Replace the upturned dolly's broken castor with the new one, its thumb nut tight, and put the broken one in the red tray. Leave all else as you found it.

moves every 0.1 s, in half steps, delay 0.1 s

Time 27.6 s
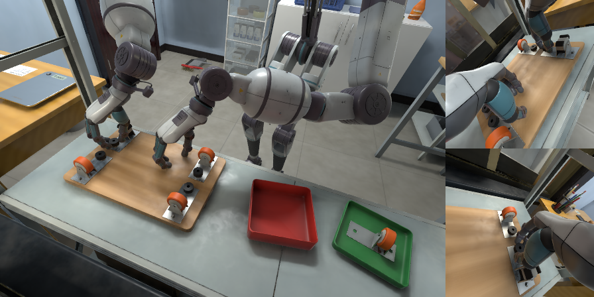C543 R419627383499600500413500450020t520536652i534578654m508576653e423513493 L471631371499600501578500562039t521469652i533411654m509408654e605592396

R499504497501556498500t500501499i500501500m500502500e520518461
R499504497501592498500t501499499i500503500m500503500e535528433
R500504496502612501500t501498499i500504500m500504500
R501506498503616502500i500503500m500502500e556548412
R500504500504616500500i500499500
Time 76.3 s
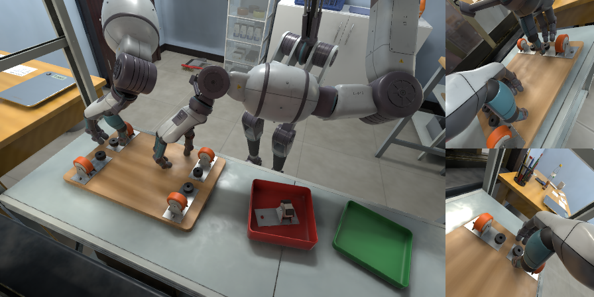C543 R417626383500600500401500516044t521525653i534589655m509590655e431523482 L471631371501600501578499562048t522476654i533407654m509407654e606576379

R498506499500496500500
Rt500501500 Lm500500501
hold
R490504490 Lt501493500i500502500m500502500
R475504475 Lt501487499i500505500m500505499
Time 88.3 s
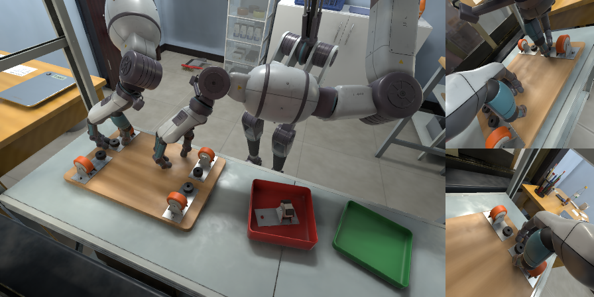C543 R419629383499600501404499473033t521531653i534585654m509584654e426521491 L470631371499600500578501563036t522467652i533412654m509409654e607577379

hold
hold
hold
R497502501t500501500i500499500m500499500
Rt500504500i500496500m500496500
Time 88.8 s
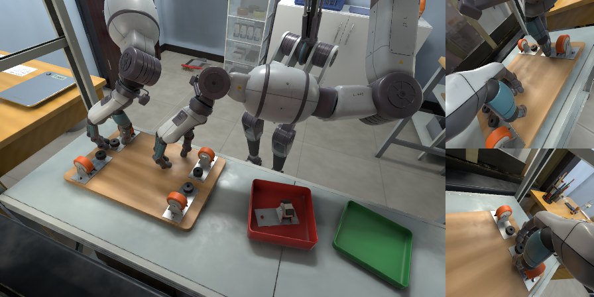C543 R420628383499600500405500470032t521532653i534585654m509584654e425521492 L470631371499600500578501563036t522467652i533412654m509409654e607577379

Ri500496500
R498502499500498500500t500504500i500495500m500496500
Rt500503500i500495500m500496500
R498504499500502500500t500503500i500495500m500496500
R501504498501522498500t500503500i500501500m501500500e511502481
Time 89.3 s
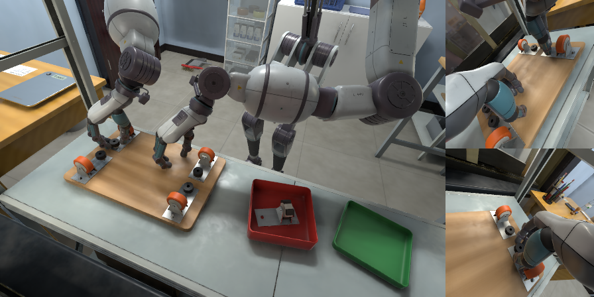C543 R419628384499600500405499469022t522537653i534579655m509579654e425521492 L470631371499600500578501563036t522467652i533412654m509409654e607577379

R501504498501546498500t500506499i499496499m500497499
R501504498500568500500t502523492i498487496m499489495e529522448
R500506500502582501500t505537484i497479492m498480491
R500504500503586499500t505539482i497478491m499480490e544534433
R497504501504586500500t505538483m499481491
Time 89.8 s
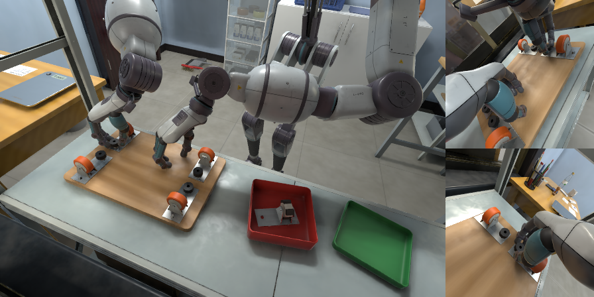C543 R420628383500600499402501521015t522541652i534577654m508576653e433527480 L470631371499600500578501563036t522467652i533412654m509409654e607577380

R499504502504576500500t504536484i496479492m500482492
R499504502503562502500t504535485i496481493m499484493
R499504502502536501500t503530487i496483494m500486494
Rt502527490i496485495m499488495e507500488
Rt501523492i496487496m500490496
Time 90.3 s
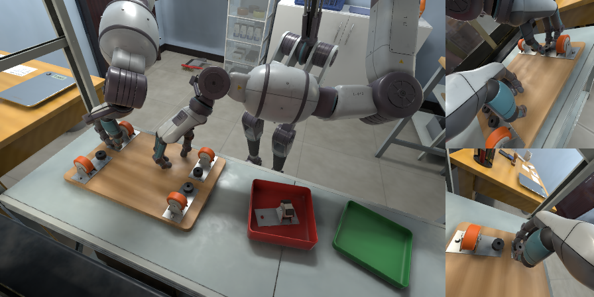C543 R419628383500600499426501567016t523540652i535577654m509576653e440532471 L470631371499600500578501563037t522467652i533412654m509409654e607577380

Rt501521493m499491496
Rt501516495i498490497m500494497
Rt500506498i500497499m500498499
Rt500501500i501500500m501500500
Rt500500499i500501500m500501500
R499504502501496498500t499500500
R500504500500488500500t499500500i499501500m499501500
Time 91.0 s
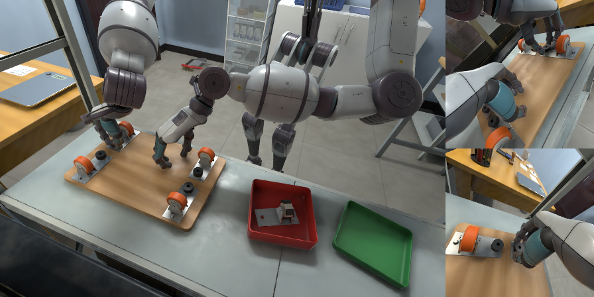C543 R419628384500600500425500566021t523537653i536579655m509577654e440532471 L470631371499600500578501563037t522467652i533412654m509409654e607577379

R499502497500474500500t499498500i499503500m500503500
R499502497500450500500t499494500i499507500m500507501
R497502496500428500500i499507499e458468550
R498502499498416499500i499503500
R497500498498412499500t500499500i499499500m500502500e454460566
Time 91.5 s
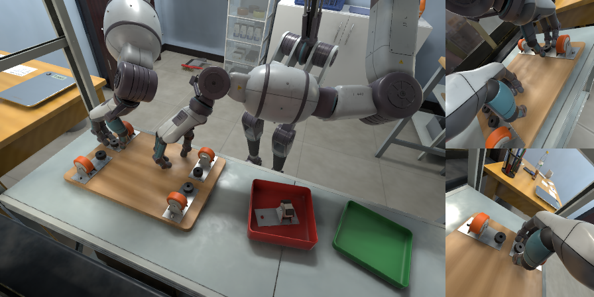C543 R419628383500600501403500524033t522531653i534586654m509584655e433526480 L470631371499600500578501563036t522467652i533412654m509409654e607577379

R498502499498412499500
R499500497498418499500i500499500e461466565
R502504501498446499500
hold
hold
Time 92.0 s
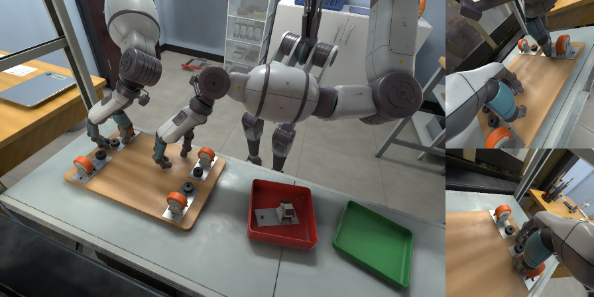C543 R419628384499600501405499470033t522531653i534585654m509585654e425520491 L470631371499600500578501563037t522467652i533411654m509409654e607577379

hold
R497504498i500499500m500498500
R496504500t500504500i500496500m500495500
R496502500501498498500t500507500
Rt500508500i500495500m500495500
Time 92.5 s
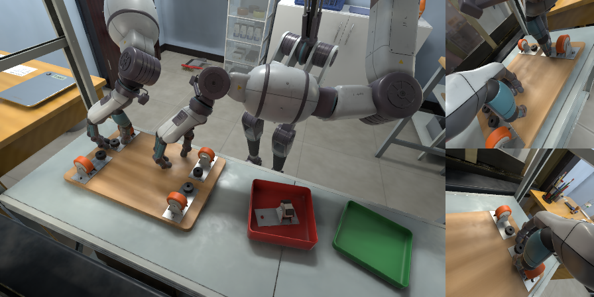C543 R419628384500600500405500470026t522534653i534582654m509581654e425520492 L470631371499600500578501563037t522467652i533411654m509409654e607577379

R498502499500498500500t500503500i500495500m500495500
R498504499500502500500t500497500i500495500
R498504499500522500500t500507498i499497499m500496498
R500504500500546500500t502526492i498490497m499489495e520516465
R501504498500568500500t505542483i497483493m499483491
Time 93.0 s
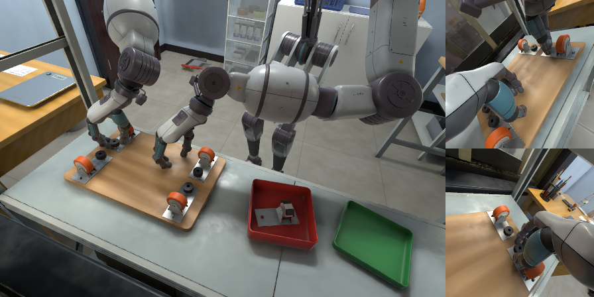C543 R419628384500600500401500484018t521538652i534577654m509577654e427522489 L470631371499600500578501563037t522467652i533411654m509409654e607577379

R498504499502582501500t506542481i497480492m499481491e538528436
R497504501504588500500t507538484i497481493
R497504501504586500500t509540482i497480492m499480491
R498504503504576500500t510536485i496483494m499481492e545530445
R500504504503562499500t512532487i496487495m499484493
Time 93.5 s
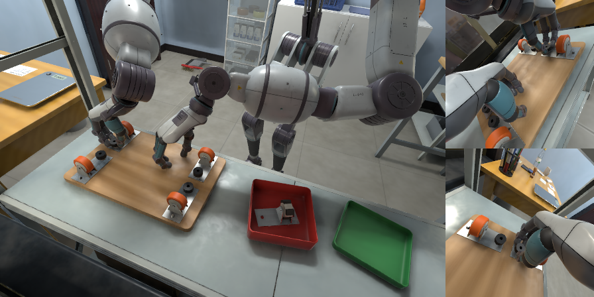C543 R419628383500600499416501554015t515540652i535574653m509577654e437530474 L470631371499600500578501563037t522467652i533412654m509409654e607577379

R500504504502536501500t512526491i496490497m499487495
R501504503502514501500t515521494i497493498m499488496
Rt516518495i498495498m499489496
Rt517515496i498496498m499491496
Rt512510498i498497499m499494498
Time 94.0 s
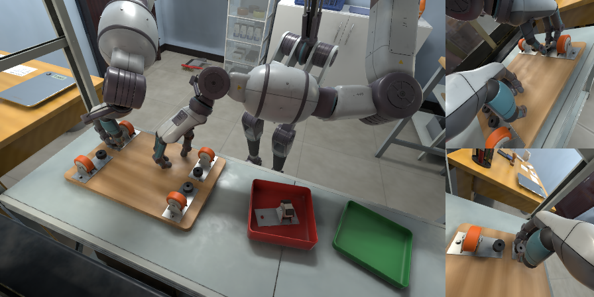C543 R419628384500600500425500566017t516540652i535577654m509577654e440532471 L470631371499600500578501562037t522467652i533412654m509409654e607577379

Rt501504500i499497500m500499500
Rt496500500i500497500m501502501
Rt496500499i500498499m501503500
R497504496501496498500t498500499m500503500
R501504498500488500500t499500499i500500499m500502500
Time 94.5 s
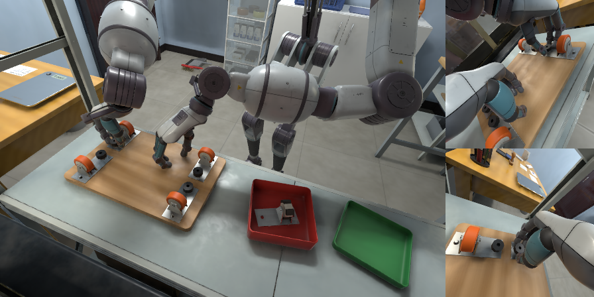C543 R419628384500600500425500566020t513538652i535577654m510579654e440532471 L470631372499600500578501562037t522467652i533411654m509409654e607577379

R502504501500478500500t500498500i500502500m500504501
R502502501500460500500t502493500i500506500m500506500e475480528
R501502498498446499500t505493501i499507500
R499502497498438499500t506496501i499507500m500502500
R498502499498442499500t505499501i499502500e468474541
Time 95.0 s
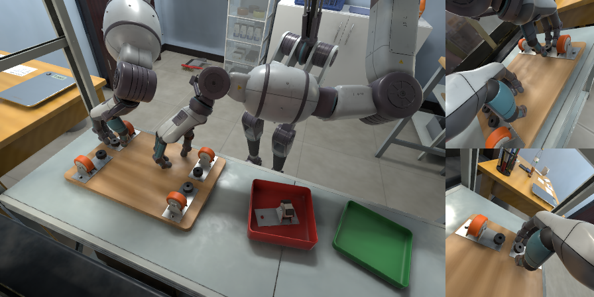C543 R420628384500600500406500534034t517531653i534585654m509585655e434528479 L470631371499600500578501562037t522467652i533412654m509409654e607577379

R498502499500462500500t503500501
Rt502500500
hold
Rt501500500
Rt501501500m499497499
